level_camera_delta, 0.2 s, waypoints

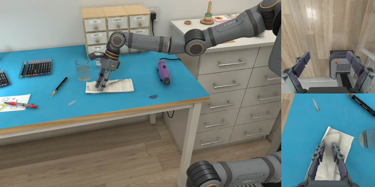R -181 594 897, -39 90 -21, -49 0 87, 23. L 158 731 352, 0 100 0, -25 0 97, 106. Camera 1367, 0 58 82, 100 -1 0

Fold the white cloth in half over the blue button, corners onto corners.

R498504504500500500490 L500500500
